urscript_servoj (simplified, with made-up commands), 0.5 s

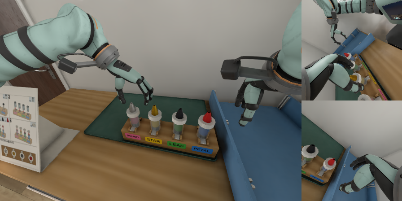R joints 135 69 -79 122 132 -118 135, 457 -125 1097, 1 1 -100, 97 -26 0, 55, tips 13 6 105, 17 73 105, 3 74 105. L joints 119 80 -73 106 159 -84 -6, 459 142 1097, 1 0 -100, -10 100 0, 55, tips 13 -6 105, 18 -73 105, 3 -74 105. Torso joints 150. Base. Head 14 21. Camera 219 23 1277, 79 23 -57, 24 -97 -6
right: servoj([2.3568, 1.2023, -1.3707, 2.1253, 2.2959, -2.0526, 2.3574])
right: rq_move(82)
right: set_thumb([0.013, 0.006, 0.105])
right: set_index([0.017, 0.073, 0.105])
right: set_middle([0.003, 0.074, 0.105])
left: servoj([2.0819, 1.4042, -1.2732, 1.8434, 2.7691, -1.4643, -0.1031])
left: rq_move(81)
left: set_thumb([0.013, -0.006, 0.105])
left: set_index([0.018, -0.073, 0.105])
left: set_middle([0.003, -0.074, 0.105])
set_torso([0.150])
set_base([0.000, 0.000, 0.0000])
set_head([0.2484, 0.3607])

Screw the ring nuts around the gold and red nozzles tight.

right: servoj([2.3880, 1.2664, -1.3726, 2.1873, 2.3479, -2.0634, 2.3630])
right: rq_move(76)
right: set_thumb([0.013, 0.005, 0.105])
right: set_index([0.018, 0.074, 0.105])
left: servoj([2.0780, 1.4731, -1.2573, 1.9011, 2.8082, -1.4884, -0.0969])
left: rq_move(75)
left: set_thumb([0.013, -0.005, 0.105])
left: set_index([0.018, -0.074, 0.105])
left: set_middle([0.004, -0.075, 0.105])
set_head([0.2474, 0.3592])
